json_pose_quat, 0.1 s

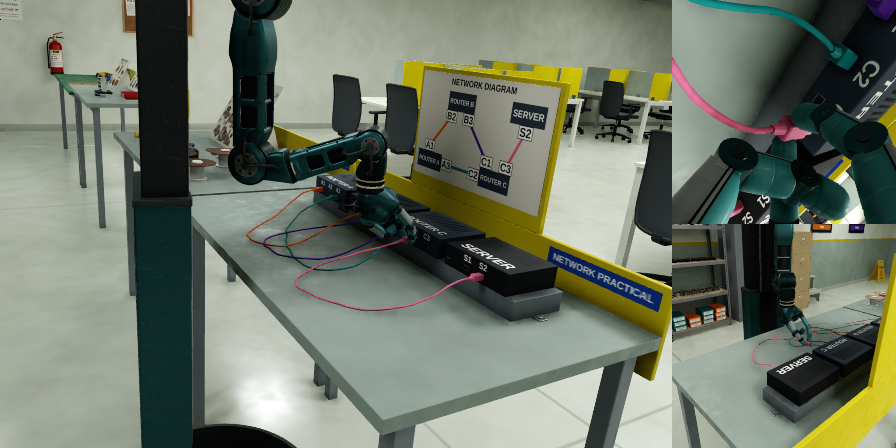R 398 -102 951, 66 13 -74, 72 14 68, 24, tips 0 30 107, 14 8 156, -13 8 156. Base. Camera -152 -1222 1369, 31 90 -30, 95 -31 7
{"arm": {"position": [0.398, -0.102, 0.951], "rotation": [0.230, 0.592, 0.720, 0.280], "gripper": 0.024, "thumb": [0.000, 0.030, 0.107], "index": [0.014, 0.008, 0.156], "middle": [-0.013, 0.008, 0.156]}, "base": [0.000, 0.000, 0.000]}

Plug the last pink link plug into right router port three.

{"arm": {"position": [0.400, -0.102, 0.950], "rotation": [0.232, 0.597, 0.717, 0.276], "gripper": 0.009, "index": [0.004, 0.002, 0.152], "middle": [-0.005, 0.003, 0.152]}}
